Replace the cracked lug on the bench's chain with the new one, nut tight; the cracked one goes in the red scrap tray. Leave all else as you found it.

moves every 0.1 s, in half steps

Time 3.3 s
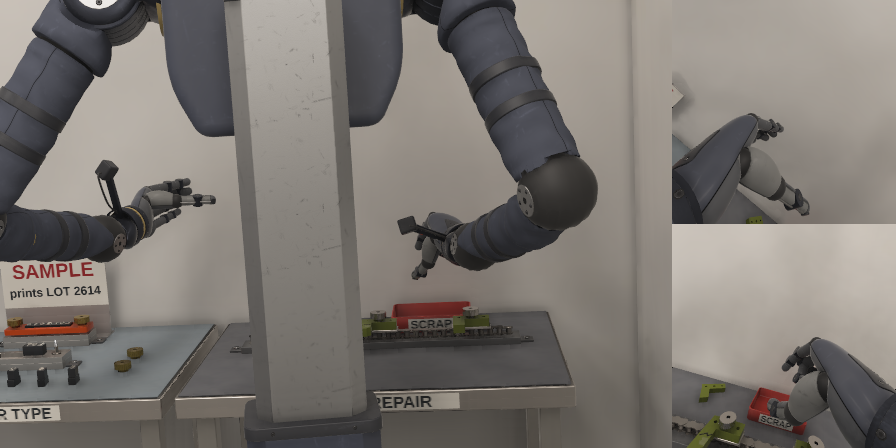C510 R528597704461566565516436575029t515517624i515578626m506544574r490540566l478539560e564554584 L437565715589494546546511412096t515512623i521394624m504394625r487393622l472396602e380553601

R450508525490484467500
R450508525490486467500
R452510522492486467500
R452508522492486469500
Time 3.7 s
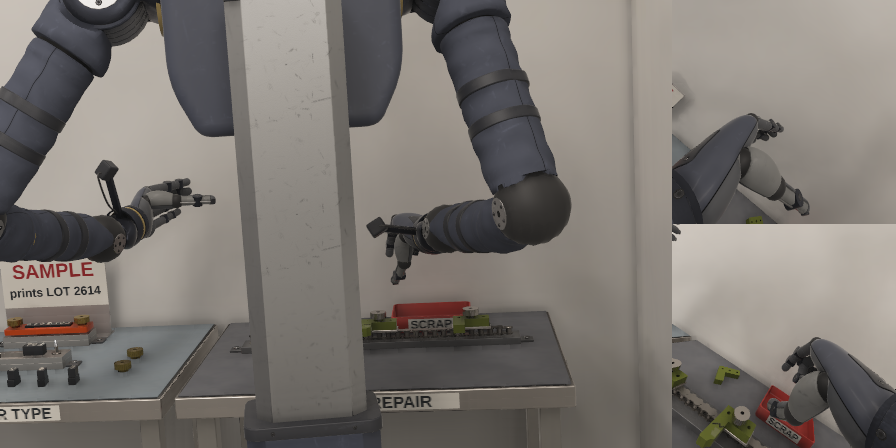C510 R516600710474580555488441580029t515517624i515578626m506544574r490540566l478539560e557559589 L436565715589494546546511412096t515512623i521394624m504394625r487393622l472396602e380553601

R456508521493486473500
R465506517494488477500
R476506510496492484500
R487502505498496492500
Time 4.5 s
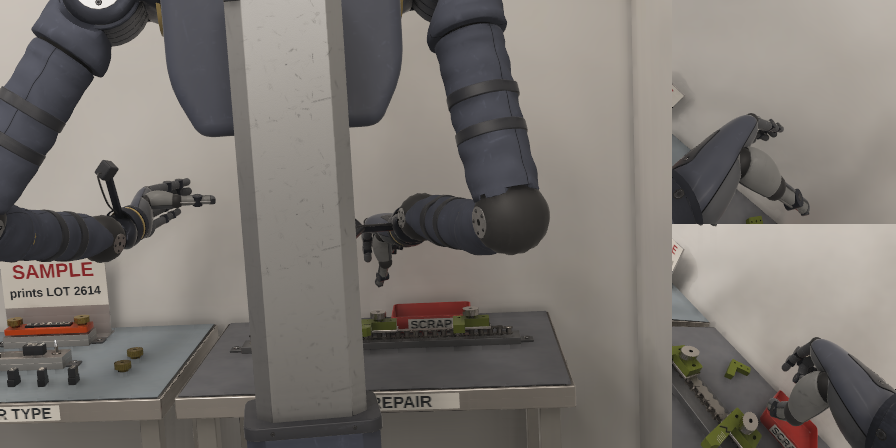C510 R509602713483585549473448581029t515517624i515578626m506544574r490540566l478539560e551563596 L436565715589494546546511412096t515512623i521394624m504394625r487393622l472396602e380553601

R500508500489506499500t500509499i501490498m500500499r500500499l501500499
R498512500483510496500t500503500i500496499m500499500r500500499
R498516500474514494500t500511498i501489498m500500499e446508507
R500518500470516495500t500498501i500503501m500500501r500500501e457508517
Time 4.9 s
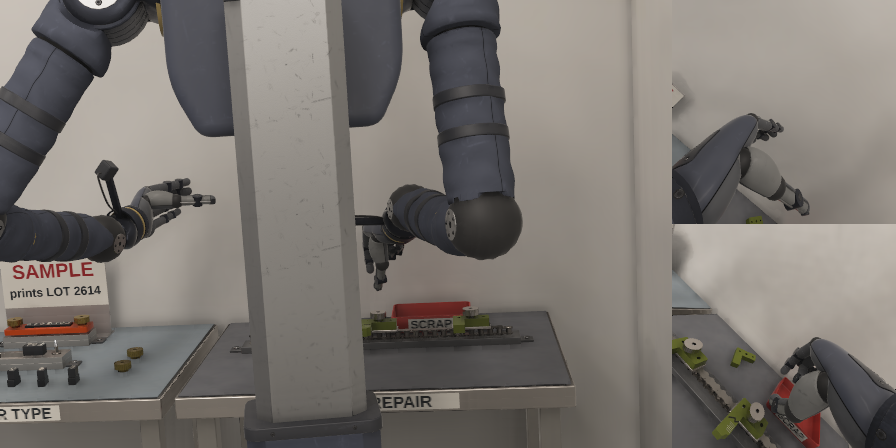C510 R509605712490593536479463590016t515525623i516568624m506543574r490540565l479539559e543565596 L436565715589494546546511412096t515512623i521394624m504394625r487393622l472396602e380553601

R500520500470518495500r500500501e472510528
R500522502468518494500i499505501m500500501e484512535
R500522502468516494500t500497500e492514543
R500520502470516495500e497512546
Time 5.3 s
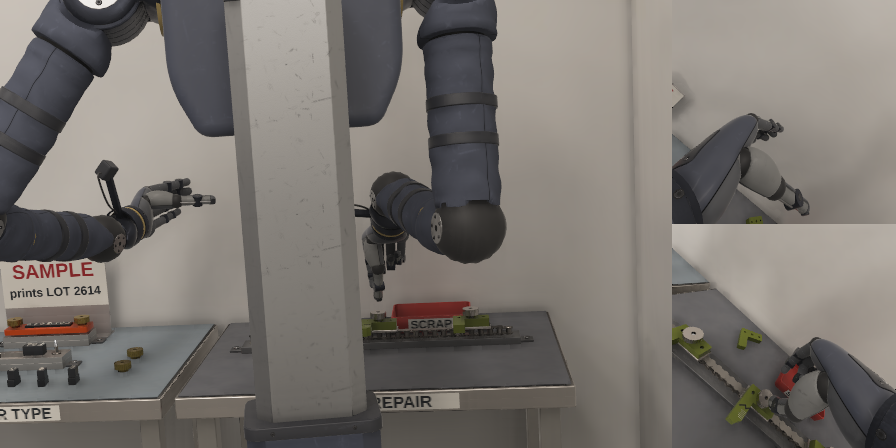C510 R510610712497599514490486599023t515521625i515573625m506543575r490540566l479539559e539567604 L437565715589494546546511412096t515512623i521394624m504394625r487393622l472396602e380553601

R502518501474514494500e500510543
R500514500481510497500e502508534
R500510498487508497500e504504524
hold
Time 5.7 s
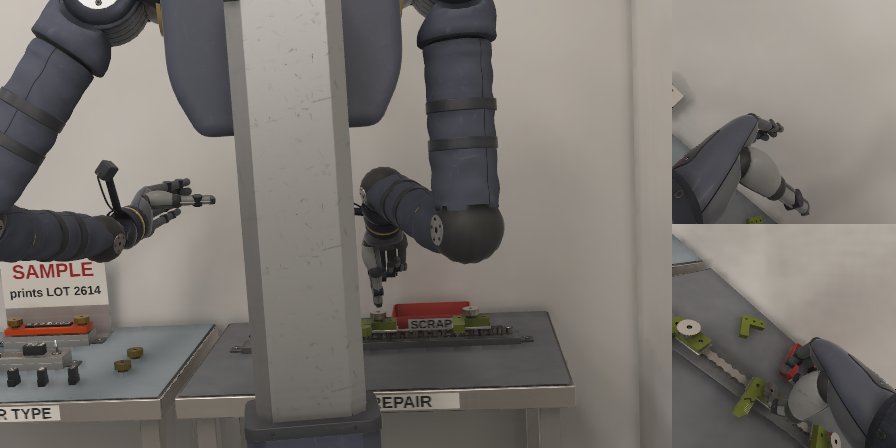C510 R510613711500600501498499600023t515520624i515573625m506543575r490540566l479539559e539569611 L436565715589494546546511412096t515512623i521394624m504394625r487393622l472396602e380553601

R500500500498500500500
hold
hold
R500500500500532500500e487502505
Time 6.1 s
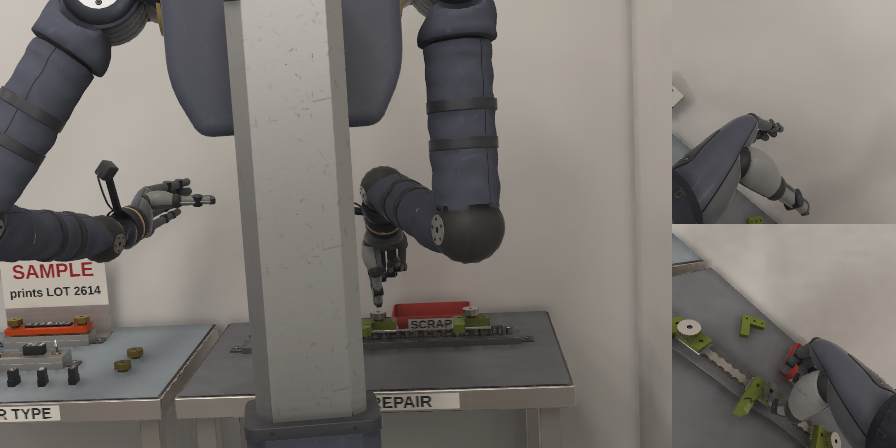C510 R510613711500600500501500600023t515520624i515573625m506543575r490540566l479539559e539569612 L436565715589494546546511412096t515512623i521394624m504394625r487393622l472396602e380553601

R500500500500562500500e479502514
R498500500500572500500e480504528
R498500500500574498500e486504543
R500500500500574498500e489504554
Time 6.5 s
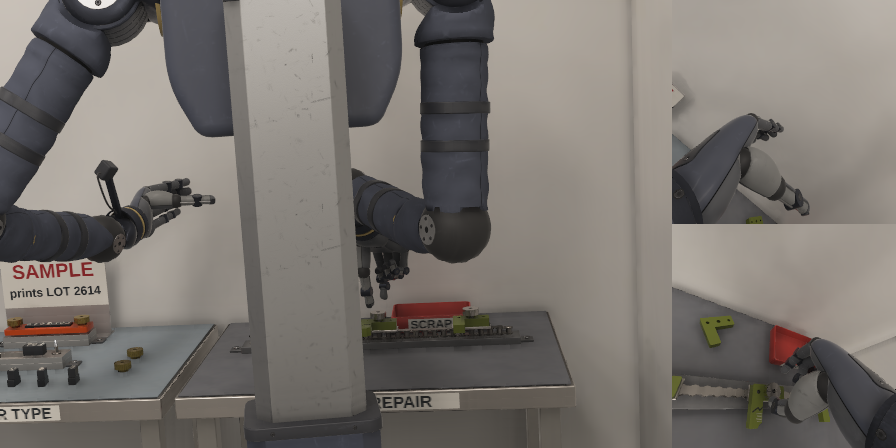C510 R510613711500600500553500585023t515520624i515573625m506543575r490540566l479539559e536570617 L436565715589494546546511412096t515512623i521394624m504394625r487393622l472396602e380553601

R500498502500570500500e490502558
R502498501500544500500
Re498500515
hold
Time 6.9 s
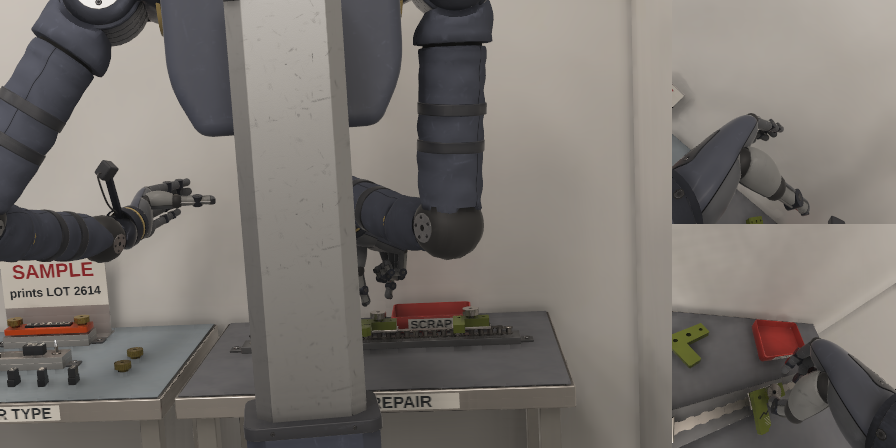C510 R510613712500600501574499568023t515520624i515573625m506543575r490540566l479539559e534570625 L436565716589494546546511412096t515512623i521394624m504394625r487393622l472396602e380553601

R500500498
hold
hold
R499508496e507500502
R500516492e515502502
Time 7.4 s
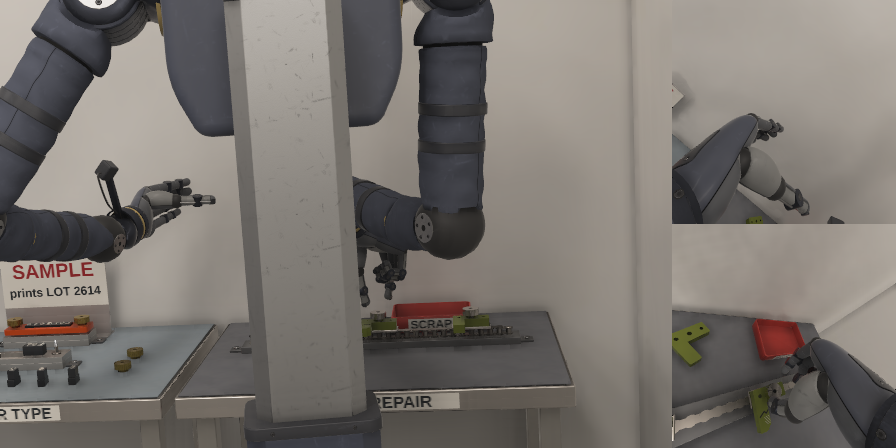C510 R510614711500600500574500568023t515520624i515573625m506543575r490540566l479539559e535570625 L436565716589494546546511412096t515512623i521394624m504394625r487393622l472396602e380553601

R502520491e517502504
R500522492t500505500i500496500e516500504
R499520496i500495500e515500509
R500518500t500505500i500495500e513500511
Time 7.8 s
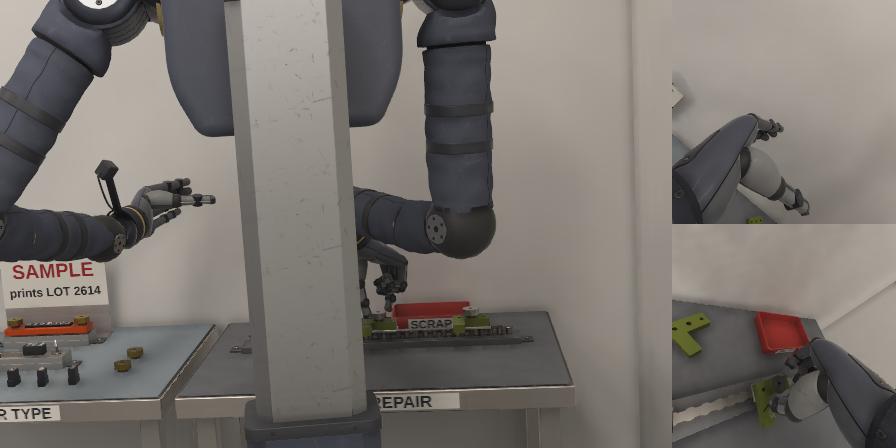C510 R510618709500600500574500568020t515522624i515571625m506543574r490540566l479539559e539570626 L436565715589494546546511412096t515512623i521394624m504394625r487393622l472396602e380553601

Rt500505500i500495500e508500506
Rt500504500i500495500
Rt500504500i500495500
Rt500502499i500498499
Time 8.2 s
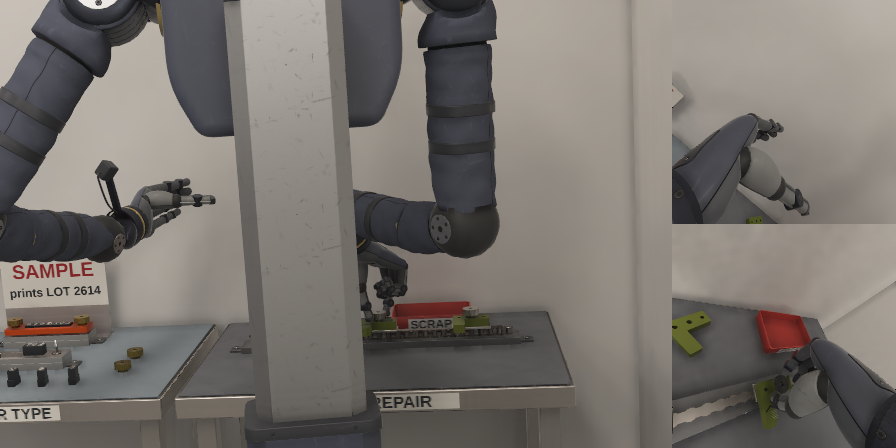C510 R510620710500600500574500568013t515527625i515566626m506543574r490540566l479539559e540570627 L436565715589494546546511412096t515512623i521394624m504394625r487393622l472396602e380553601

R500500500500492500500t501509497i501491497m500500498r500500498l500500499e516500504
R500500500500456500500t501516495i502484495m500500497r500500497l500500497e567496504
R500500502500414500500t501519495i503481494
R502500500500396500500m500500497r500500497e633472513
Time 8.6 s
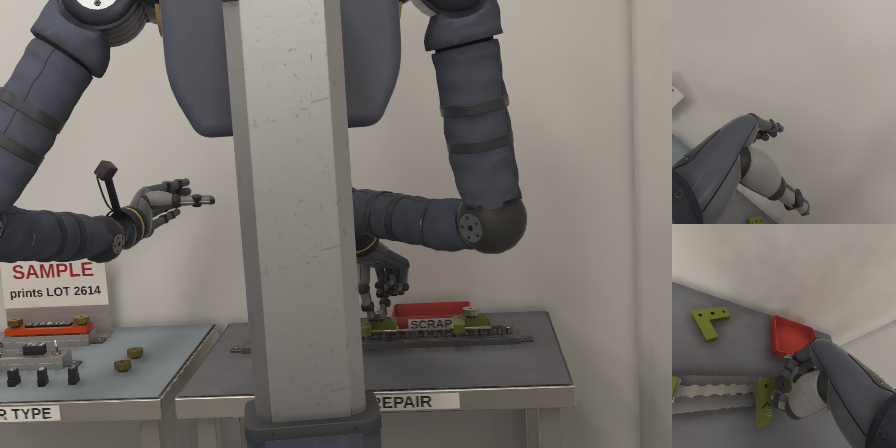C510 R510620710501600500547500588011t515528624i515564625m506543572r490540564l479539557e553569627 L436565715589494546546511412096t515512623i521394624m504394625r487393622l472396602e380553601

R502500500500392502500t501519494m500500497r500500497l501501498
R500500500499392502500m500500497l501501498
R500500500498392500500m500500497r500500497l501501498
R500500500500394500500m500500497r500500497l500500498e603422590
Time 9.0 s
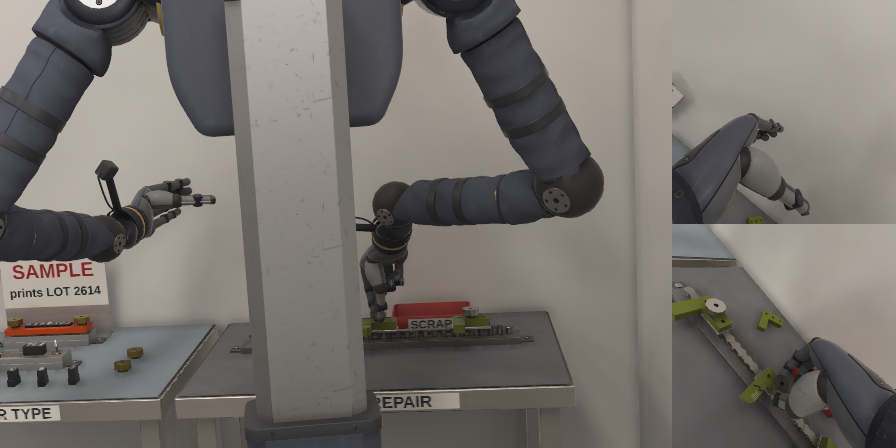C510 R510620709501600500467500595010t515529624i516564625m506544569r490540561l479540555e580558637 L437565715589494546546511412096t515512623i521394624m504394625r487393622l472396602e380553601

R500500500500398502500
R500498500499410502500m500500497r500501497l500500498
R502498501499424502500
R502500501499430502500
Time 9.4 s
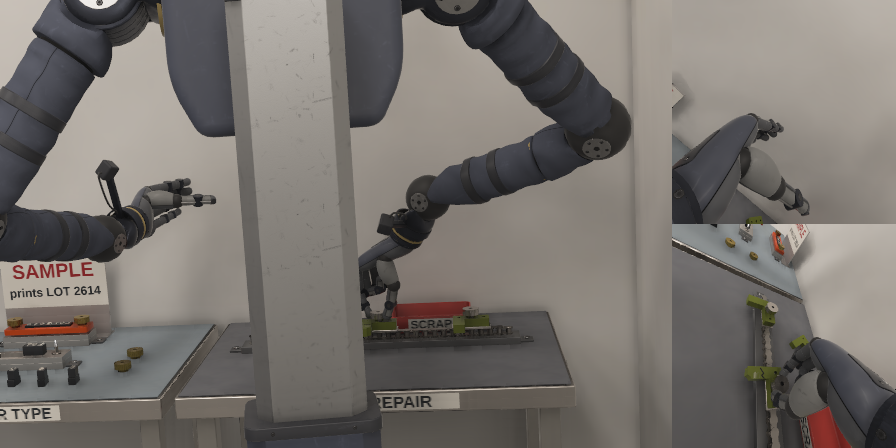C510 R510620709501600501415500553010t515529624i516564625m506544565r490541558l479540552e593541658 L437565716589494546546511412096t515512623i521394624m504394625r487393622l472396602e380553601

R502500501498432500500m500501498r500501499l500501499
R503500503500432500500
R501500504500432500500
R500500502498422500500m500501499r499501499l500501499
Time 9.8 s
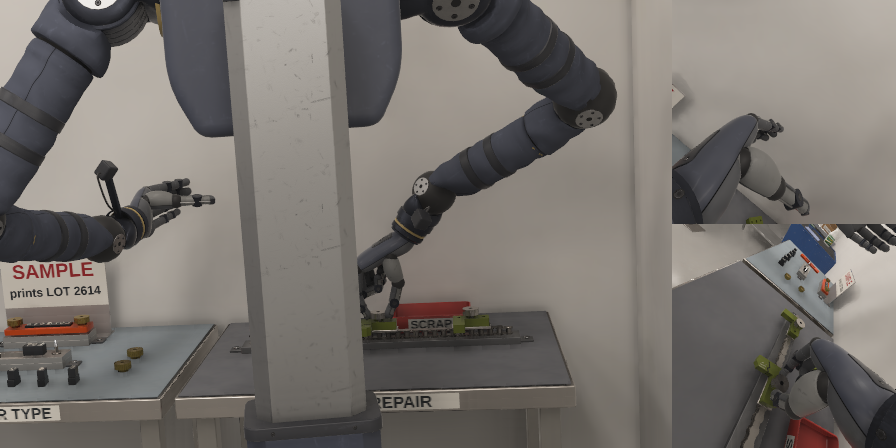C510 R510620709500600501401500510010t516529624i516565625m506545563r490541557l478541551e590533672 L436565715589494546546511412096t515512623i521394624m504394625r487393622l472396602e380553601

R500500502498408500500
R500500502500398500500
R499500502500394500500
R499498502500392500500
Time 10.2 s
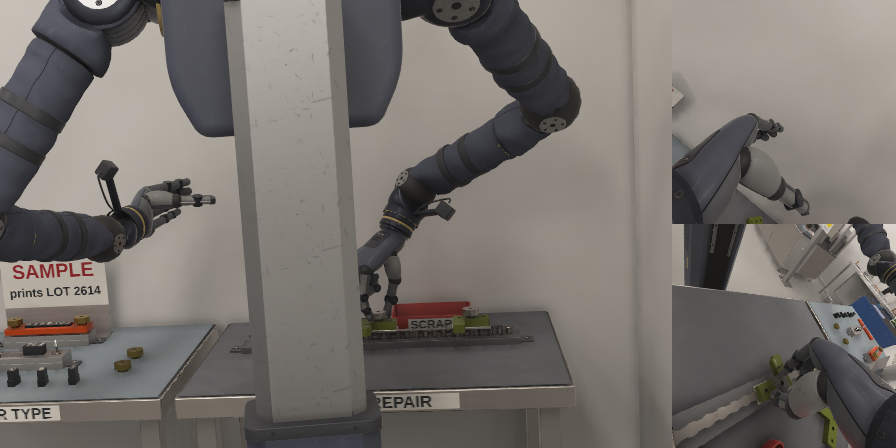C510 R510620709500600501417500444011t516529624i515565625m506545563r490542556l478542551e577534681 L436565715589494546546511412096t515512623i521394624m504394625r487393622l472396602e380553601

R499498502500390498500
R499500502500390498500e409488549
R499498502500392498500
R499498502500414498500t500509498i501490497
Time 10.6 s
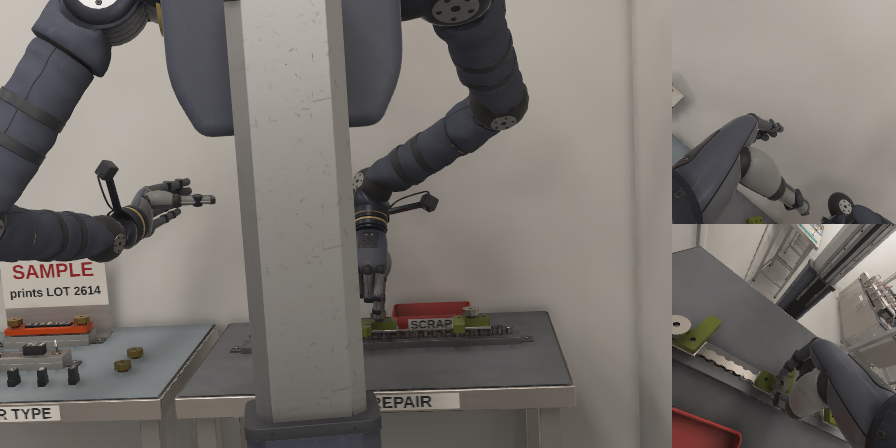C510 R510620709499600500495500400011t516529624i515565625m506545563r490542556l478542551e560533691 L436565715589494546546511412096t515512623i521394624m504394625r487393622l472396602e380553601

R498498500500454498500t501500500i500499500
R498498500500484498500t500498500i500501500
Rt499497500i500503500
Rt499497500i500503500
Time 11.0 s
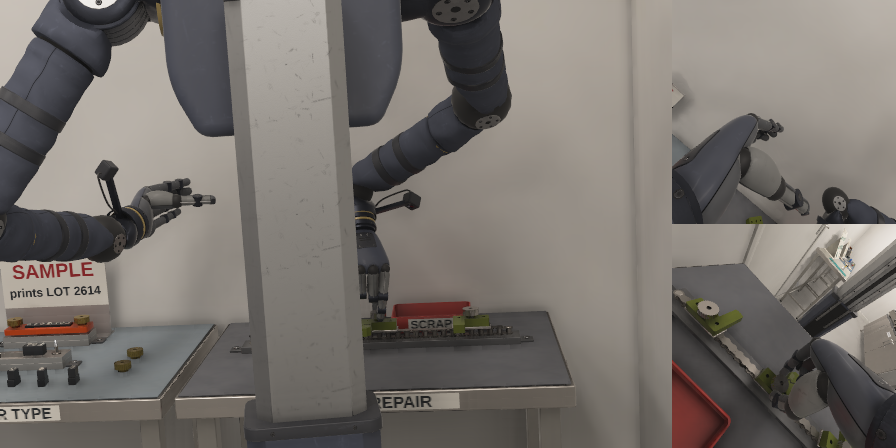C510 R510619709500600500515500401014t516527624i515567625m506545563r490542556l478542551e555532693 L437565715589494546546511412096t515512623i521394624m504394625r487393622l472396602e380553601

hold
R500500500t500498500m500500501
R500500500500524500500t500498500i500501500m500499505r500498503l500499501
R500500500500568500500i500502500m500499506r500498506l501498505e546504485
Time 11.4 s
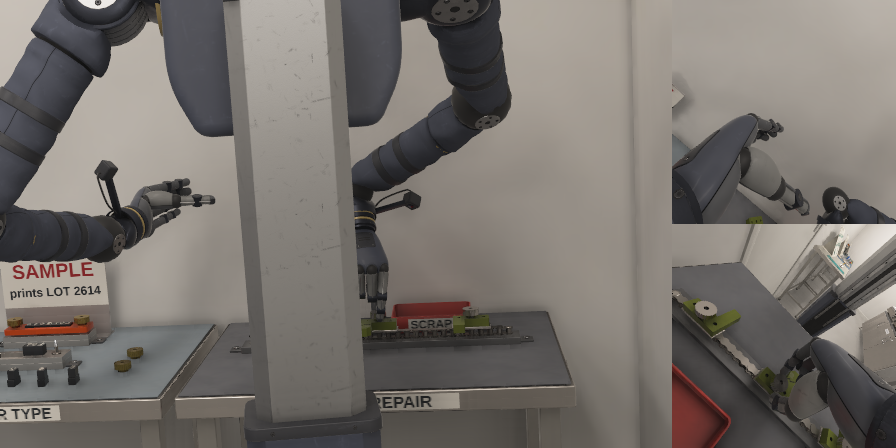C510 R510619710500600500508500400018t515524624i515569625m506545564r490542556l478542551e556533692 L436565715589494546546511412096t515512623i521394624m504394625r487393622l472396602e380553601

R502500500500598500500m500500506l500498504
R502500500500606502500m500500503l501498506
R502500500500608502500m500500502r500500502e589506451
R502500500500610500500m500500502r500500502l501500504
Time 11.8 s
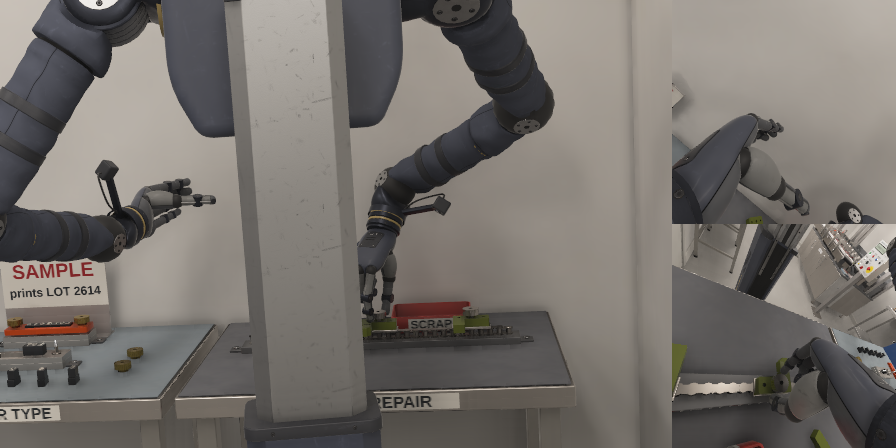C510 R510620710500600500436500423019t515524624i515571625m506544570r490540562l478539557e573534685 L437565716589494546546511412096t515512623i521394624m504394625r487393622l472396602e380553601

R500500500500610500500m500500502r500500502
R500500498502608501500m500500502r500500502
R500498500502600501500m500500502r500500502l500500501e562486452
R500498500500588502500r500500502e545494456
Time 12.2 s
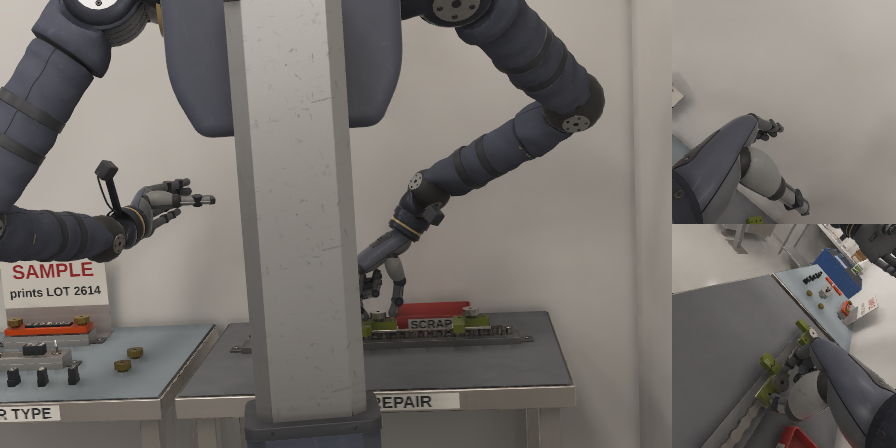C510 R510620710501600500400501493019t515523624i515571625m506544572r490540565l479539559e588533673 L436565715589494545546511412096t515512623i521394624m504394625r487393622l472396602e380553601

R498500499500578502500m500500502e531522441
R495500497502574501500e517550418
R498498499502574501500e502562407
R500498500502576500500m500499501
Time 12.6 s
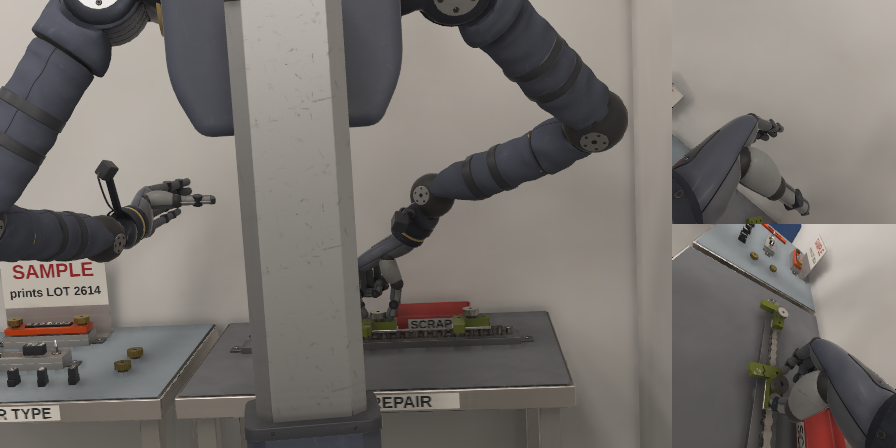C510 R510620709500600499413500548019t515523624i515571625m507544574r490540566l478539560e592542657 L436565716589494545546511412096t515512623i521394624m504394625r487393622l472396602e380553601

R500500500502582500500
R499500502502592500500
R500500502502600500500
R502500501501606498500
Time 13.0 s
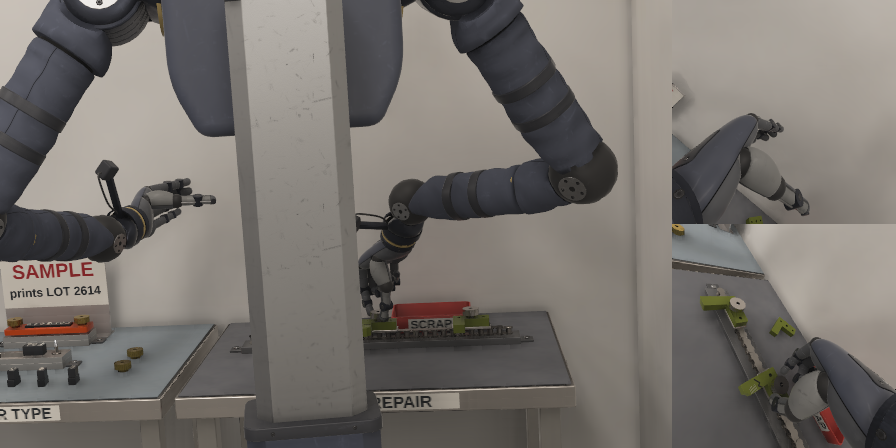C510 R509620710499600499453500589019t515523624i515571625m507543574r490540566l478539560e580558636 L437565715589494545546511412096t515512623i521394624m504394625r487393622l472396602e380553601

R502500500501610498500
R500500498501610498500e360548448
R500502498499610496500e386528499
R500500500499608496500e416514545
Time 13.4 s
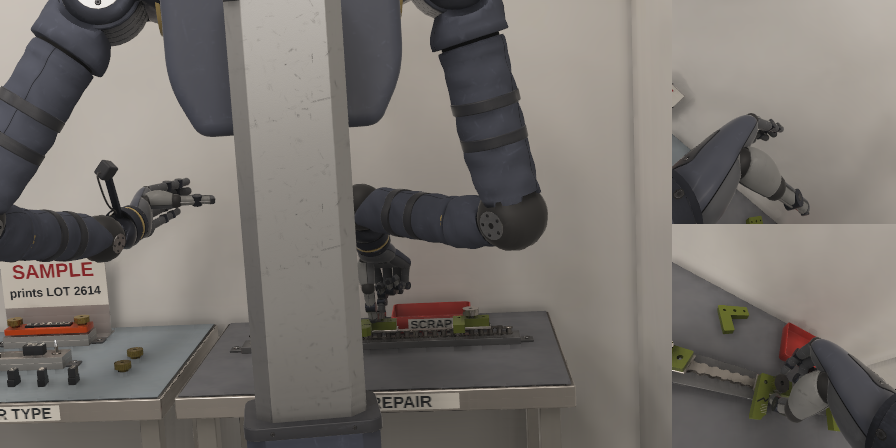C510 R510620709498600500533501594019t515523624i515571625m507543574r490540566l478539560e554568626 L436565715589494546546511412096t515512623i521394624m504394625r487393622l472396602e380553601

R500498502500584498500e439508546
R500498502500540498500
R500500498500510498500
hold
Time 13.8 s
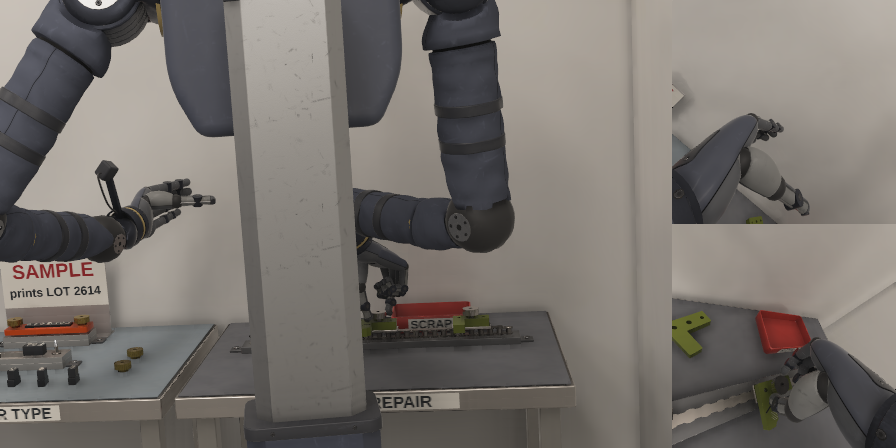C510 R510620710500600500574500568019t515523624i515571625m507543574r490540566l478539560e546570632 L436565716589494546546511412096t515512623i521394624m504394625r487393622l472396602e380553601

Rt500504501i500495500
hold
Ri500495500
Rt500501500i500499500
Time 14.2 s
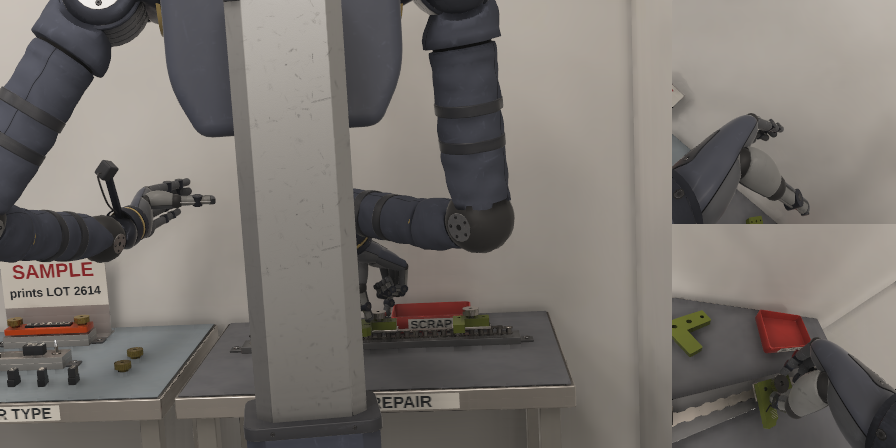C510 R510620710500600500574500568014t515526625i515567626m507543574r490540566l478539560e546570632 L436565715589494546546511412096t515512623i521394624m504394625r487393622l472396602e380553601

R500498500t500507498i501493498m500500499r500500499l500500499
Rt501515496i502486496m500500497r500500497l501500497
Rt502521493i503480493
Rm500500497r500500497
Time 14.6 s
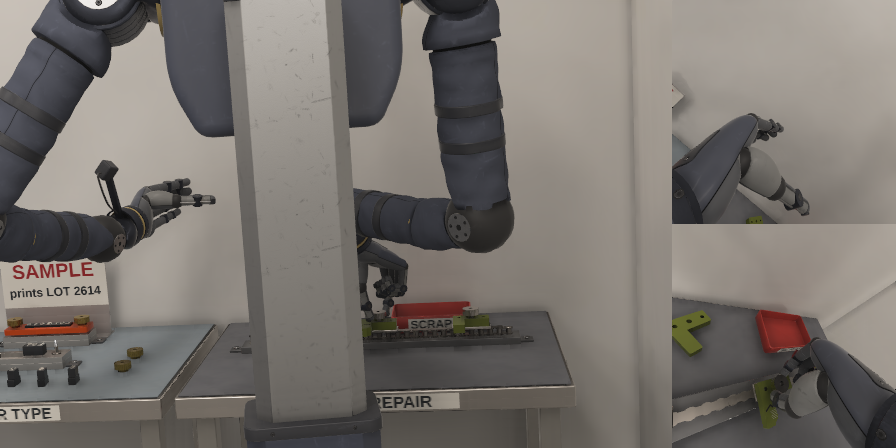C510 R510620709500600500573500568011t516529624i516565625m507543572r490540564l479539557e546570632 L436565715589494546546511412096t515512623i521394624m504394625r487393622l472396602e380553601

R500498502500476500500m500500497r500500497l501500497e537494507
R500498502500432500500t501519494m500500497e594484512
R502498501500404500500t500516495i502484495m500500497r500500497
R504498499500394502500t500518495i502483495m500500497r500501497l500500498e629458522
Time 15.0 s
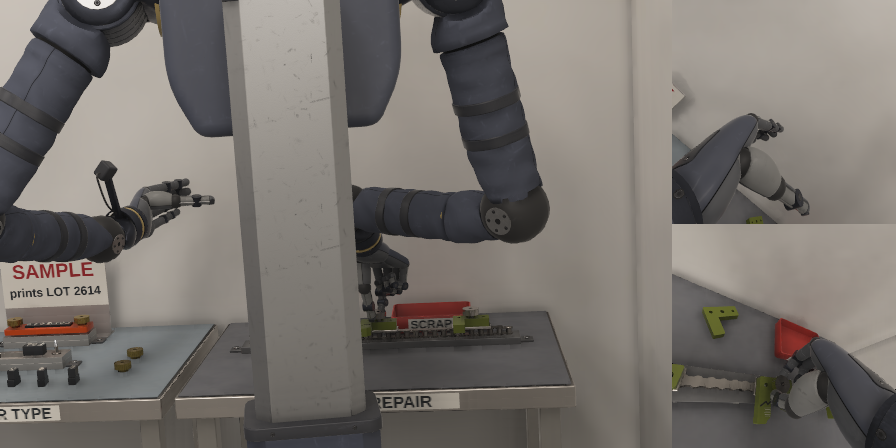C510 R509620710500600500547500588010t516529624i516564625m507543569r490540561l479539555e562566634 L436565715589494546546511412096t515512623i521394624m504394625r487393622l472396602e380553601

R502500500500392502500t501519494i503482494m500500497l500500498
R502500501500392500500i503482494m500500497r500501497l500500498
R502500501500390500500m500500497r500501498l500501498e601420574
R500500500499390502500
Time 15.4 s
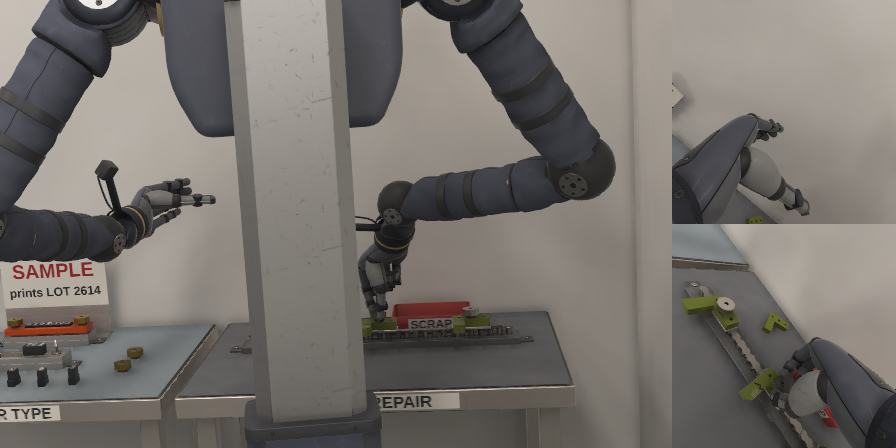C510 R509620709501600500458500591010t516529624i515564625m507543565r490541557l479540552e586553645 L436565715589494546546511412096t515512623i521394624m504394625r487393622l472396602e380553601

R502498501499402502500
R502498501499422502500m500501499r500501499l500501499
R502498501499434502500
R502498501500438502500
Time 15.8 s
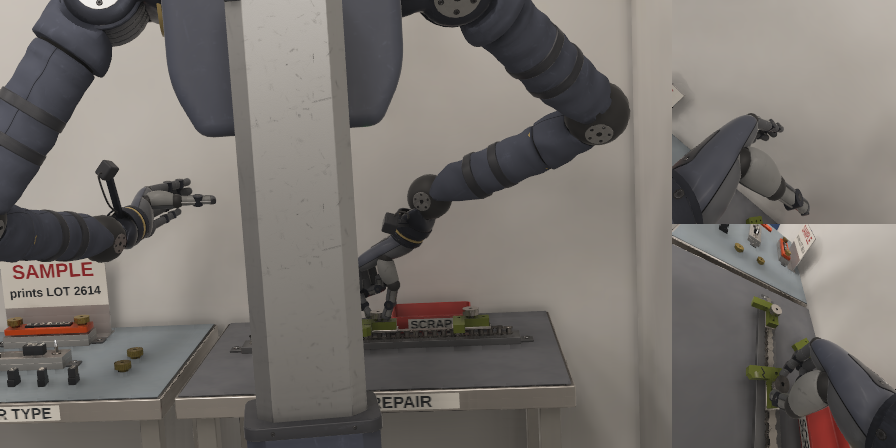C510 R509620709500600500412500548010t517529624i515564625m507544563r490542556l478541551e593536664 L437565715589494546546511412096t515512623i521394624m504394625r487393622l472396602e380553601

R503500503500440500500t499520494m500501499r499502499l500501500
R503500503500440500500
R503500505500442500500
R501500506500434500500
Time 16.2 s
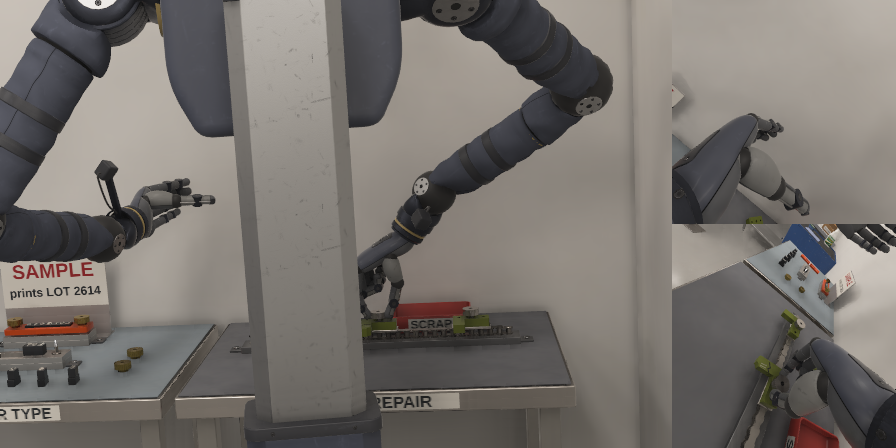C510 R510620709500600501400500505011t517529624i515564625m507545562r490543556l478542551e590528676 L436565715589494546546511412096t515512623i521394624m504394625r487393622l472396602e380553601

R501498504500414500500
R499498504498400500500
R499500504498394500500
R497498505500392500500
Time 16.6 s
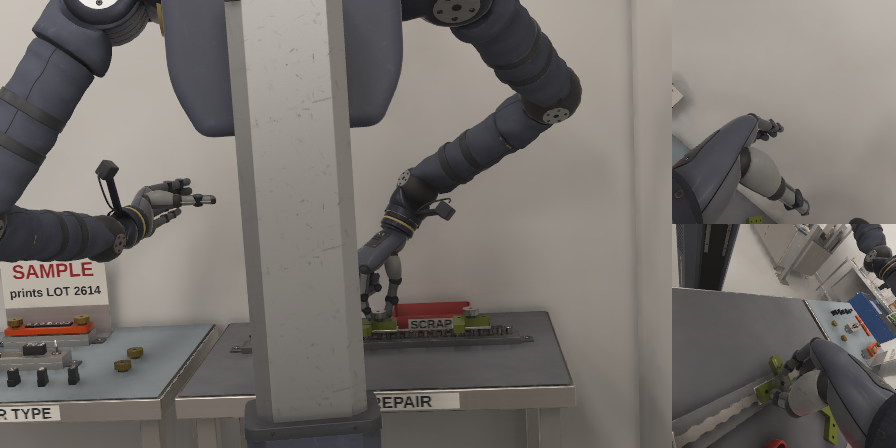C510 R510620709500600500421500438010t517530624i515565625m507545562r490543556l478542551e578531683 L437565715589494546546511412096t515512623i521394624m504394625r487393622l472396602e380553601

R497498503500392500500t498518494i503481494
R497498503500392498500e409492547
R497498503500392498500
R497498503500408498500t499511497i502488497
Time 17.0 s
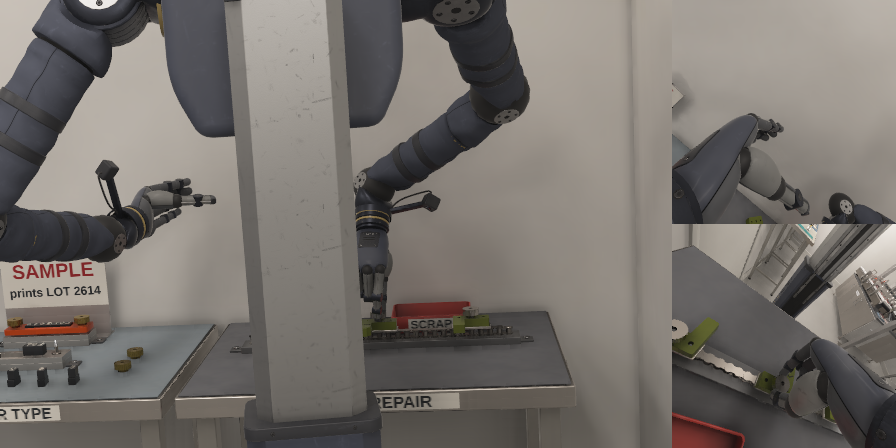C510 R510620709499600500491500400010t516530624i515565625m507545562r489543556l478542551e560531693 L437565715589494546546511412096t515512623i521394624m504394625r487393622l472396602e380553601

R496498501500446498500t500502500i500498500
R496498501500478500500t501499500i500501500
Rt500497500i500502500
R498500500t499497499i500503499
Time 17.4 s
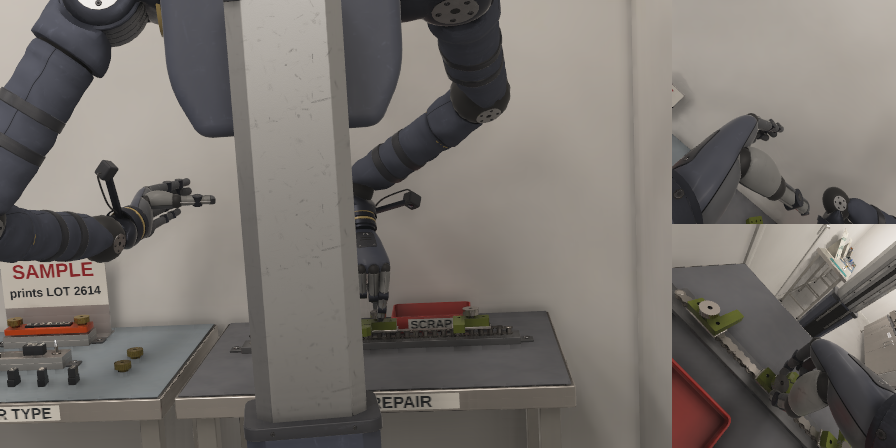C510 R510619710499600500516500401014t517528625i515567626m507545562r489543556l478542551e555530694 L437565715589494546546511412096t515512623i521394624m504394625r487393622l472396602e380553601

Rt499496500
Ri500502500
R500500498500516498500m500500501e508496498
R500500498500560500500t500498500m500499505r500499502l500500503
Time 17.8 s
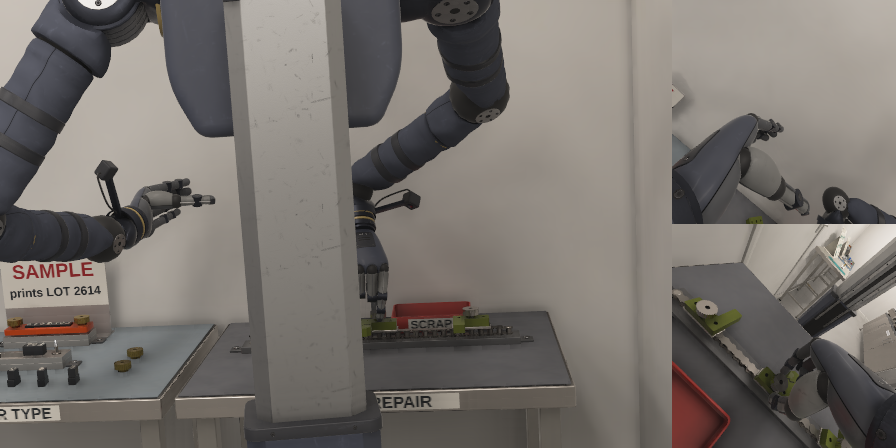C510 R509619710500600500511500401019t516524624i515570625m507545562r490543556l478542551e555530694 L436565715589494546546511412096t515512623i521394624m504394625r487393622l472396602e380553601

R502500500500594500500t499499500m500499506r500498506l501498505
R506502499500606500500m499500506r500498504l501497506e582506465
R504500499500608502500m499500506r500498506l501499503
R500498500500610502500m500500505r500499505l500500502
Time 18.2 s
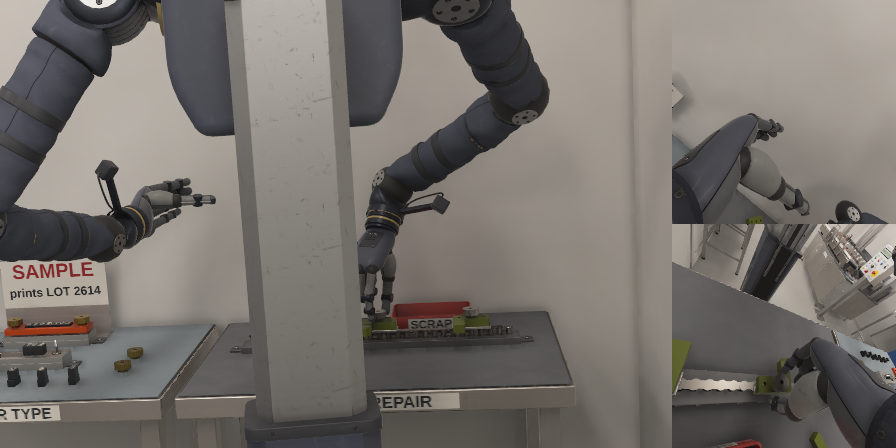C510 R510620710500600500440501420019t515523624i515570625m506544570r490541561l478540557e572531687 L437565716589494546546511412096t515512623i521394624m504394625r487393622l472396602e380553601

R500498498500608502500m500500502r500499505l500500502e585496450
R500500500500604502500m500500502r500500502
R502500500500596502500m500500502r500500501
R501500498500578502500l501500501
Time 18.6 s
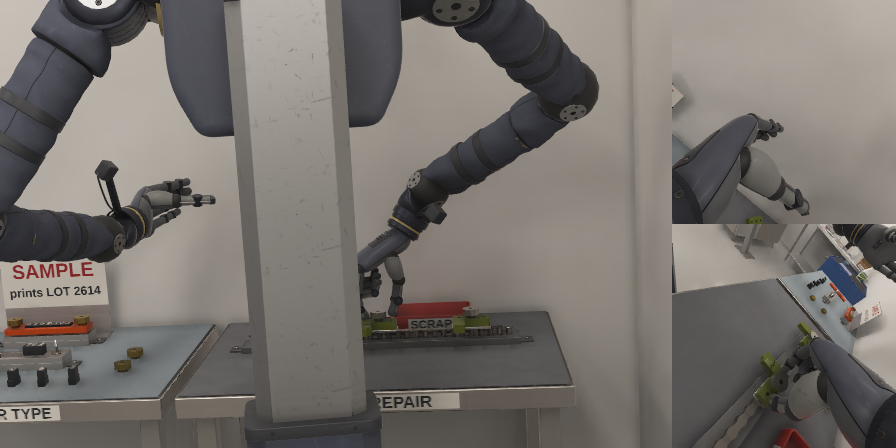C510 R510620710501600500402501478019t515523624i515570625m506544572r490540565l478540558e587530677 L436565715589494545546511412096t515512623i521394624m504394625r487393622l472396602e380553601

R499500496500564502500
R498500499500556500500
R498498499500554500500e518518465
R498498499500558502500l500499501
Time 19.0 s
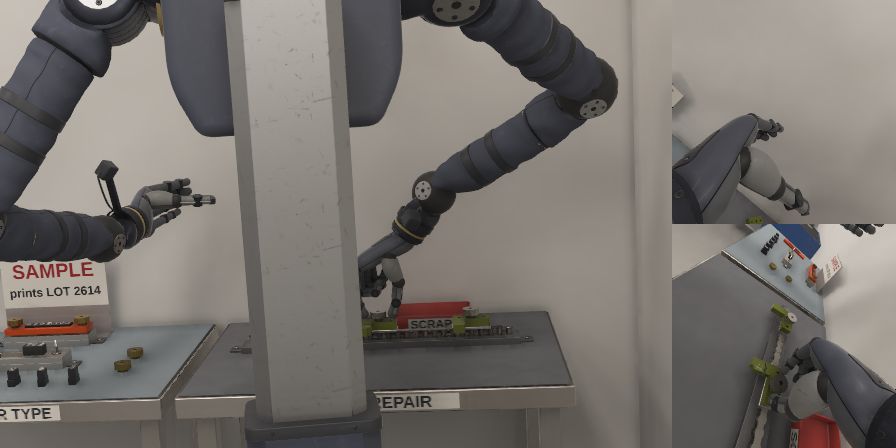C510 R510619710501600500403501526019t515523624i515570625m506544574r490540566l479540559e593530671 L436565715589494546546511412096t515512623i521394624m504394625r487393622l472396602e380553601

R500500498500560502500
R502500500502560500500
R500500500501572498500
R499502502500594498500
